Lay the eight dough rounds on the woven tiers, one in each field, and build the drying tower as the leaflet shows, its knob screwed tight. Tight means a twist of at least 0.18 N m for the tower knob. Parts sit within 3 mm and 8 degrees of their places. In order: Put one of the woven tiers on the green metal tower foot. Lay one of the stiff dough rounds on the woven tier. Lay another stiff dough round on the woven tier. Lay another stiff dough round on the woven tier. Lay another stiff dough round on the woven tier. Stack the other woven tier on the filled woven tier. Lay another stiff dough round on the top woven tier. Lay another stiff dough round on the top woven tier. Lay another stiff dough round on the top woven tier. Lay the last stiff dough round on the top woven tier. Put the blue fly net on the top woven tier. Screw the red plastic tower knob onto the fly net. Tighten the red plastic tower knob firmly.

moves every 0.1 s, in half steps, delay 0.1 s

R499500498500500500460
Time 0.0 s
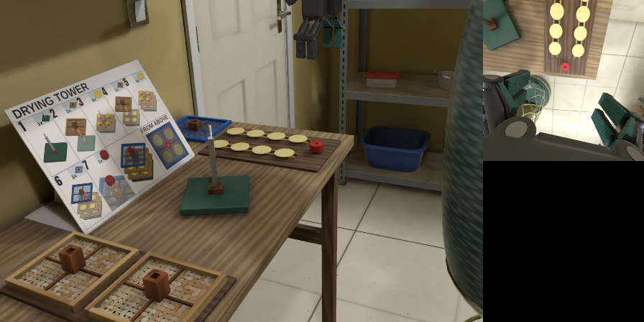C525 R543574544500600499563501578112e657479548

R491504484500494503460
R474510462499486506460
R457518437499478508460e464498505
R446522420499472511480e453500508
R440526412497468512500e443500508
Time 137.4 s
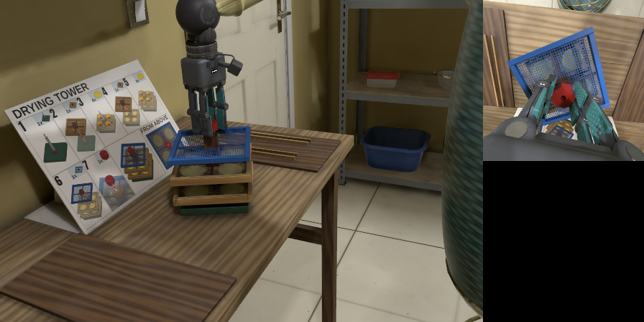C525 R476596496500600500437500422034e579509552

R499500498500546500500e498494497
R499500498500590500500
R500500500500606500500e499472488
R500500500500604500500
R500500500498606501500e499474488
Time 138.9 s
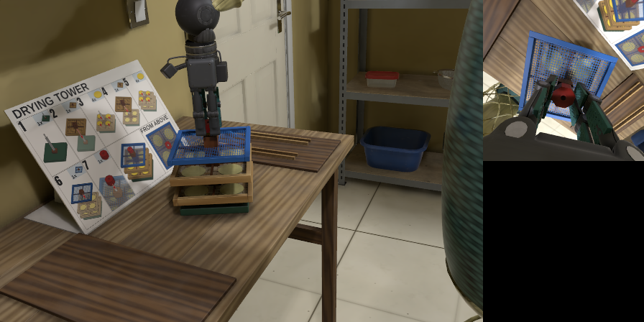C525 R476596496500600499515501599034e576486539

R503500500500610500500
R503500500500610500500e490454457
R503500500500612500500
R503500500500612500500e487452447
R502498499500612500500
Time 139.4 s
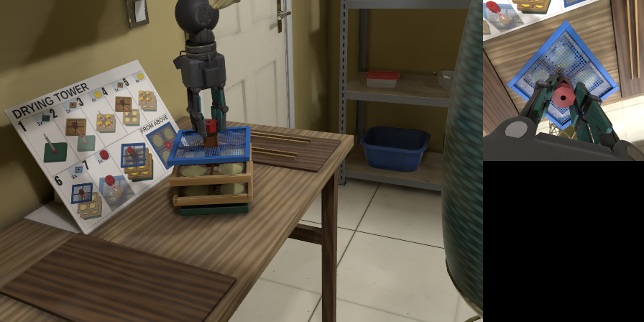C525 R476596496500600499593500537034e572474528

R502498499500610500500e483450438
R502498499500610500500
R502498499500612500500e478454426
R502498499500612500500e479458423
R502498499502610499500e475462421
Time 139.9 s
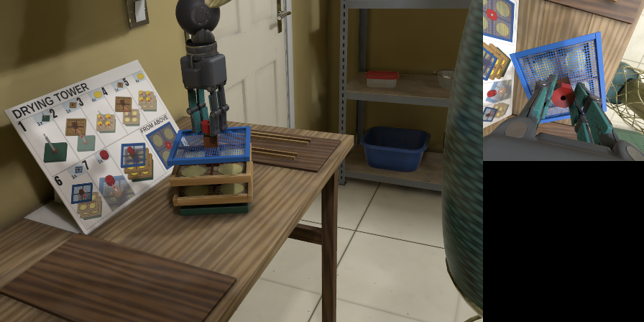C525 R476596496500600499579500439034e567461510

R500498500502612499500
R500498500500594500514
R500498500502560499500e478480431
R500498500502528499500e484486449
R500498500500510500500
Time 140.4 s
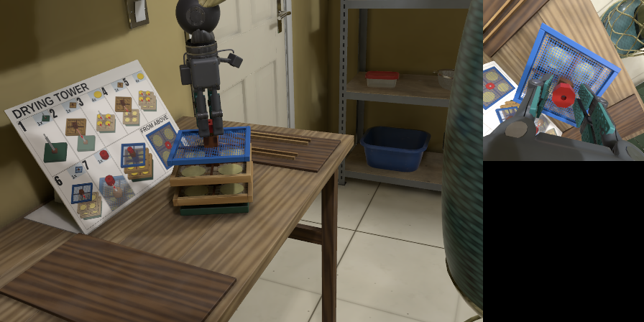C525 R476596497500600500513500401049e561453491

R500498500500502500500
R501500502
hold
hold
hold
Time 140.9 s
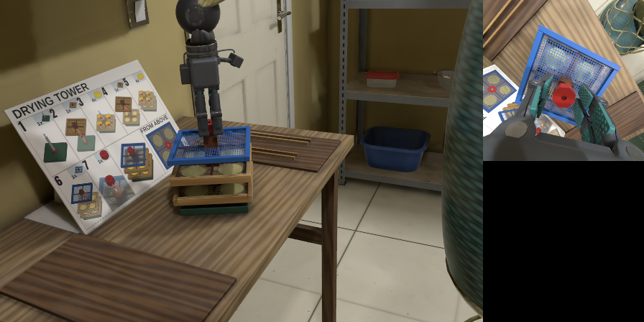C525 R476596497500600500511500401049e560453488

hold
R500500500500456500500
R499500498500410500500e521518564
R500500500500392500500e526526581
R500500500500394500500e526532581
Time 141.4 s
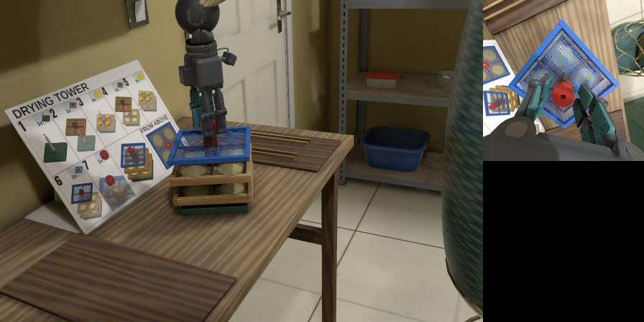C525 R476596496500600500551500414049e562454494

R500500497500392500500
R500500497500394500500e524540577
R499500498500394500500
R500502500500394500500e520546573
R500502500502392499500
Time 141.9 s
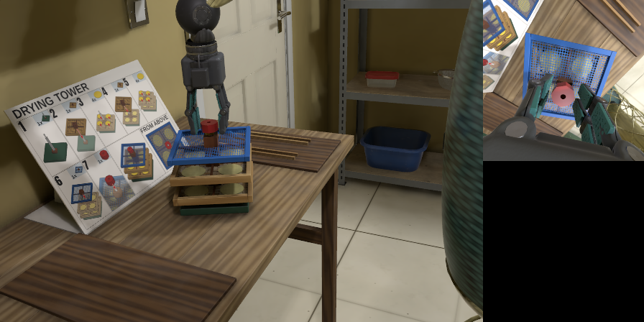C525 R476596496499600500600501496049e569464515

R500500500502394499500e517550562
R499500498500394500500
R500500500500394500500e517550555
R500500500500394500500
R500502497500392500500e511550544
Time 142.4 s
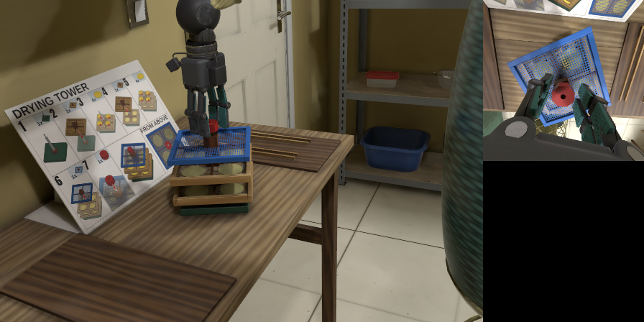C525 R476596496499600500557500582049e574477531

R500502497502392499500
R500500500502394499500e508548537
R500498500500392500500
R500502500499394498500e509544531
R500502497502392499500e505542526
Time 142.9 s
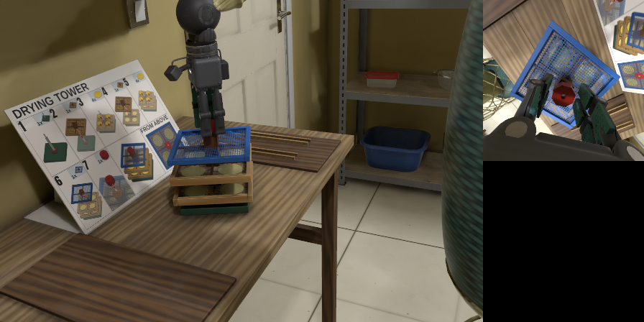C525 R476596496499600500461500592049e577489541

R499500498502392499500
R502500499500392500500e508536524
R500500500500392500500e505540524
R500502500500392500500
R499502498500394500500e502534516
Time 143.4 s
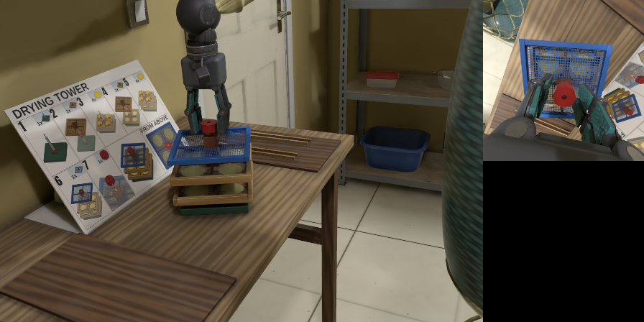C525 R476596496499600500401500516049e578499548

R500500497502392499500e502534516
R502500499502392499500e504532515
R500500500500392500500
R499500498500398500460e501528512
R499498498502426499460
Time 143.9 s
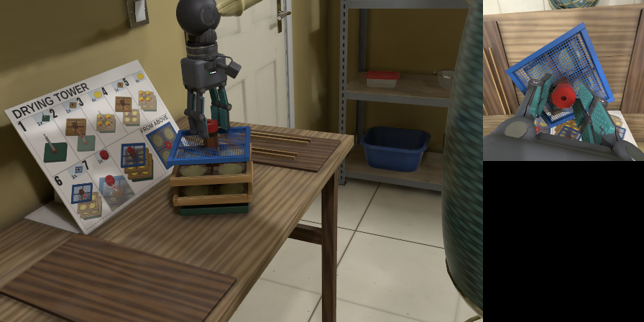C525 R476596496499600500433499426048e579507552

R500500500500458500460
R500502500500482500490
R500502500500494500490
R500502500500500500490
hold
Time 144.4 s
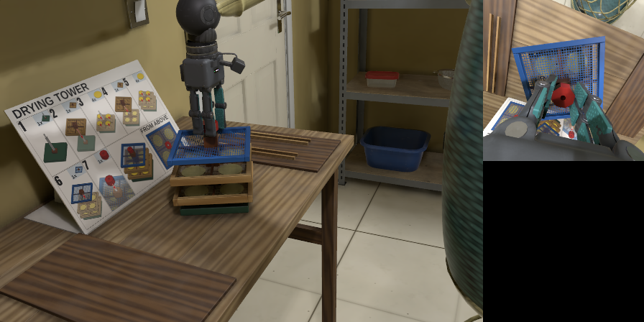C525 R476596496500600500457499410034e579510553

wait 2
R500502500500544500500e498496497
R500502500500588500500
R500502500500604500500e497476490
R500502500500606500500
R500502500498606501500e499474488
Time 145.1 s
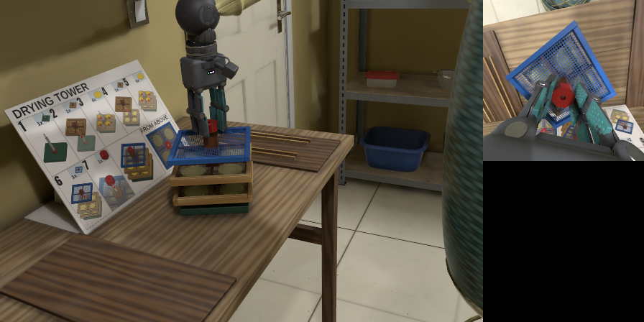C525 R476596495500600500414500449034e578507551

R503502500500606500500
R503502500500606500500e499470486
R503502500500606500500
R503502500500608500500e497466482
R503502500500608500500
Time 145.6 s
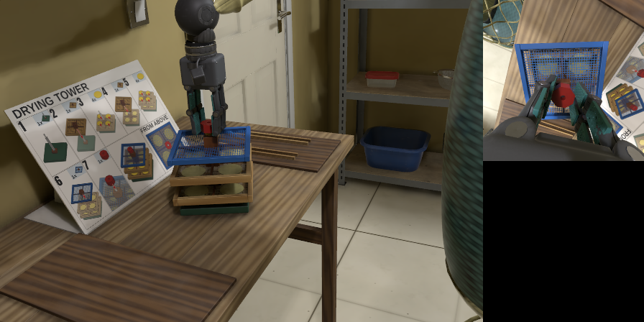C525 R476596496500600499410500543034e577499547

R503502500500612500500e496462478
R504502499500610500500
R504502499500612500500e494460472
R504502499500612500500
R504502499500610500500e492456466
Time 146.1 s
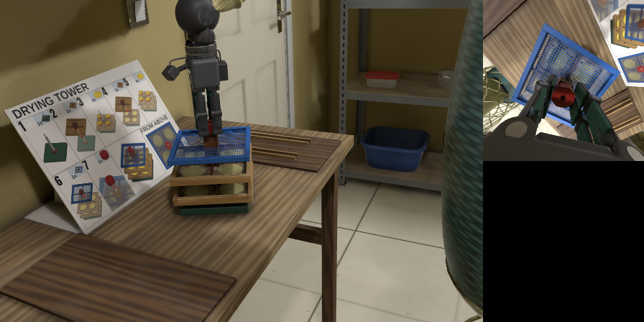C525 R476596496499600499490500600034e576488541

R503502498500610500500
R503502498500610500500e490456460
R503502498500610500500
R503502498498610501500e487452450
R502502496498612501500e484452447
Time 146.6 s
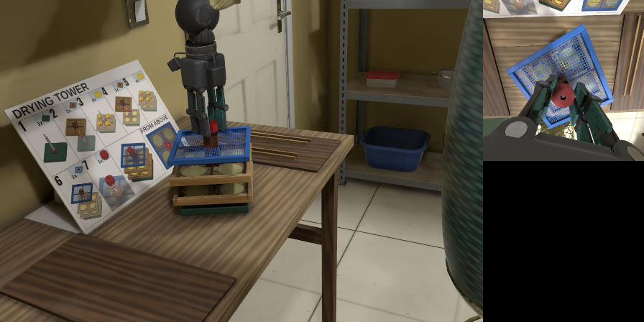C525 R476596496500600500580500560034e573476530

R502500496500610500500
R502500496500610500500e480452435
R502500496500612500500
R502500496500612500500e477456427
R499500496500610500500
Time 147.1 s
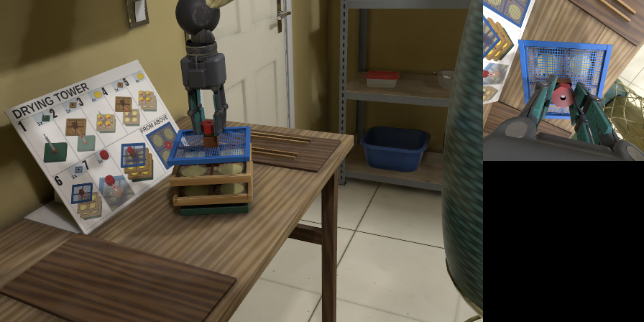C525 R476597496500600499593500463034e568464514

R499500496500610500500e474462419
R499500496500610500500
R500500497500610500514e473472415
R500500497500590500500
R499498498500556500500e476484433
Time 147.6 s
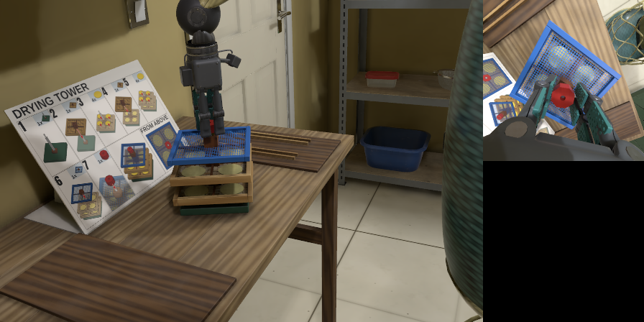C525 R476597496499600499518499402044e561454493

R500498500500528500500
hold
hold
hold
R500498500502492499500
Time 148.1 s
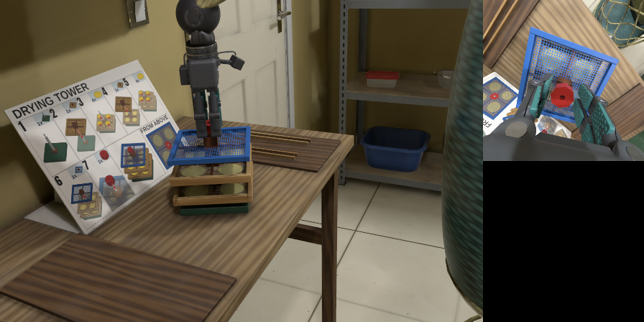C525 R476597496499600499500499400048e558452484

R500498500502454499500
R500500500500412500500
R500500503498392501500e530524585
R500498503500390500500e531528590
R500498500500390500500
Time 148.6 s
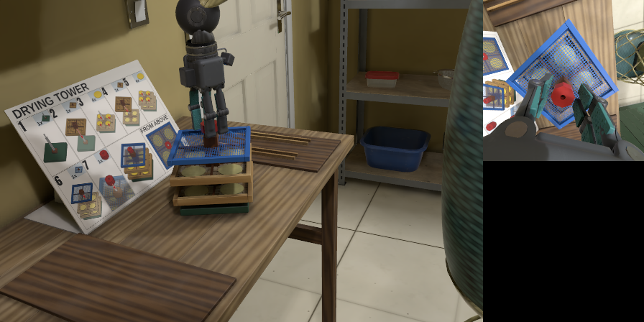C525 R476597496500600499560500420048e562455495

R499500498500388500500e526536581
R500502500500390500500e526544581
R501500502500390500500
R500500500500390500500e522546571
R500500497502388499500e519552571
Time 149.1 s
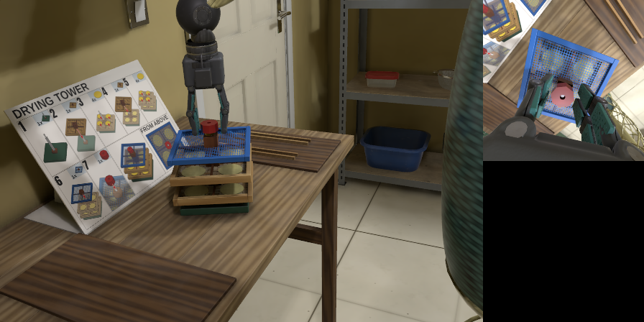C525 R477596496500600500599500511048e569465516

R499502498502390499500
R500502500500390500500e517550555
R500500500500390500500
R500500500500390500500e515550549
R499500498500390500500e511552547
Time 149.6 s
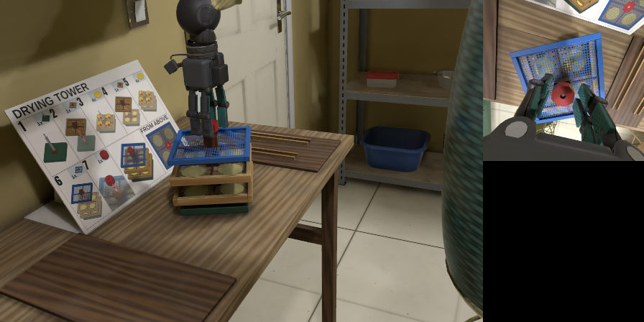C525 R476596496499600500541500591048e574478532

R499502498502390499500
R500500500502390499500e508546534
R500500497500388500500
R502500499500390500500e508544530
R500500500502392499500
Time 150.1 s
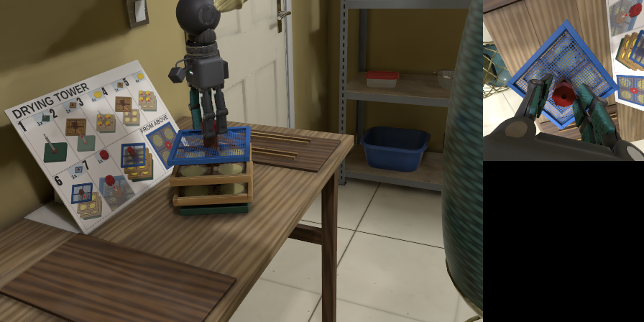C525 R476596496499600500443500582048e577490542

R499502498502394499500e503540523
R499500498500396500500
R502502499499394498500e506538521
R500500500500394500500e503536518
R499500498502394499500e502534516
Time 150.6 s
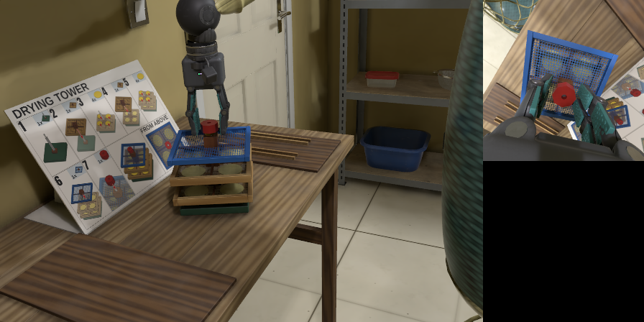C525 R477597496500600499400500497048e578500548

R499500498502394499500
R502500499500394500500e503530513
R502500499500394500500
R502500499500412500460e503526510
R499500498500442500460
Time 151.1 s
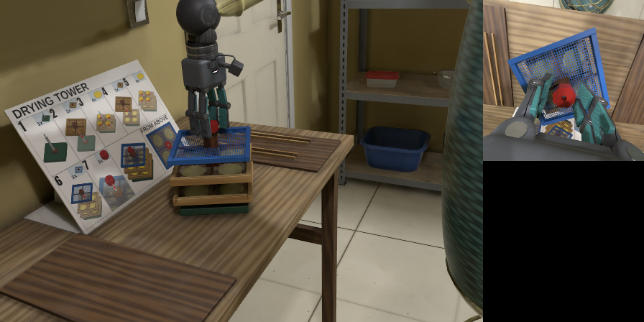C525 R477596496500600500446500416048e579508552

R499502498500472500460
R500500500500490500490
R500500500500498500490
R500500500500500500490
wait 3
R500502500500544500500e498492497
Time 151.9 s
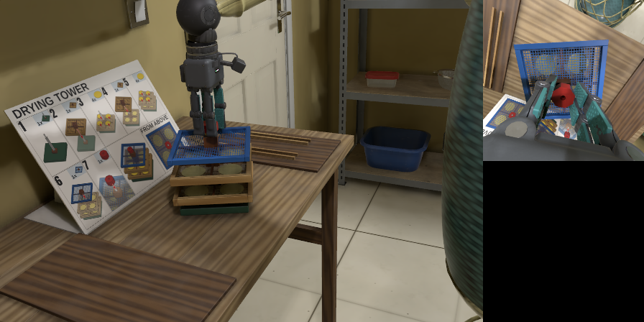C525 R477596496499600499464499407034e579510553

R500502500500588500500
R500502500500604500500e496476488
R500502500500606500500
R500502500500606500500e495474486
R500502500500604500500
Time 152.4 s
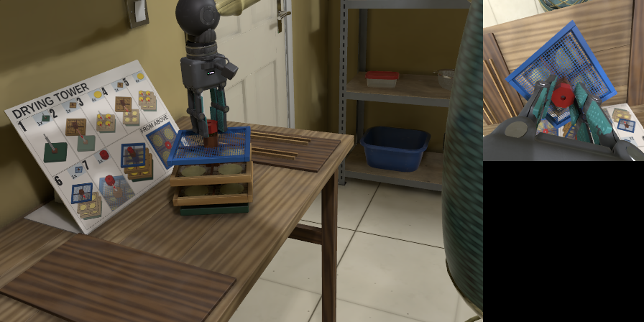C525 R476596495500600500412500452034e578505550

R501502502498606501500e500470487
R501502502498606501500e499470486
R501502502500606500500e497468482
R501502502500608500500
R503502500500610500500e495462476
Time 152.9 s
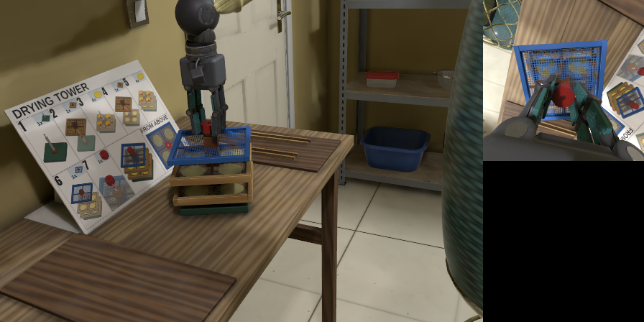C525 R476596496500600499411500546034e577497546

R503502500500612500500
R503502500500610500500e492458470
R503502500500610500500e493460470
R503502500500610500500
R504502499500610500500e489454463
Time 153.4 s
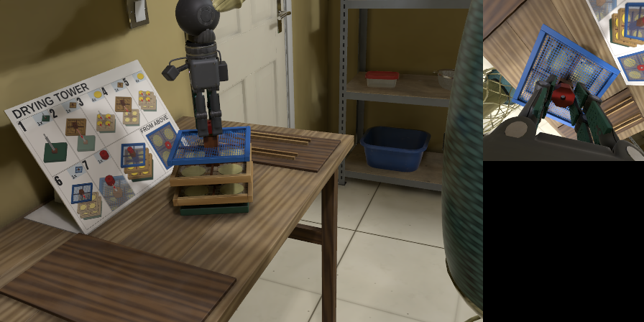C525 R476597496499600500493500600034e576486539

R504502499500610500500
R503502498499612498500e488454454
R503502498500610500500
R503500498500610500500e484452447
R503500498498610501500
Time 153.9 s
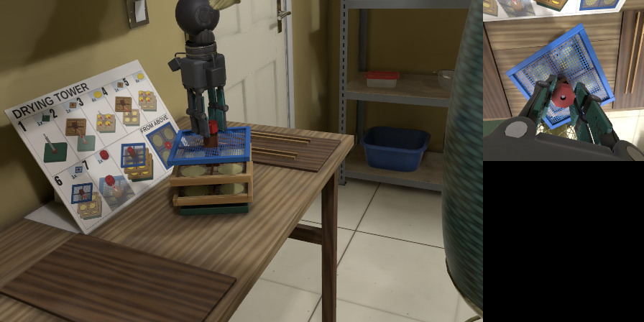C525 R476597496500600500582500558034e572473527

R503500498498610501500e481454436
R502500496500610500500
R502500496500610500500e477456427
R500500497500612500500
R500500497500610500500e474464419
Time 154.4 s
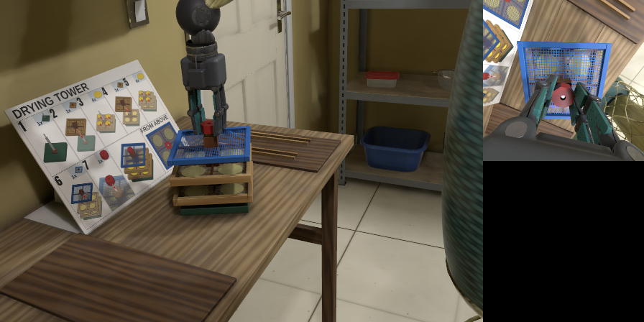C525 R476597496500600499592500460034e567461510

R500500497502610499500
R500500497502608499514e471472416
R500500497500588500500e474478427
R499500498500556500500e475484431
R498498501502526499500
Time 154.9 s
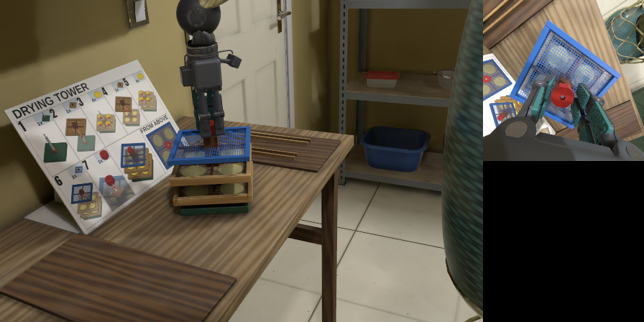C525 R476597496499600499519499402048e560453490

R500498500
hold
R501500502500500500500
hold
R500500500500472500500
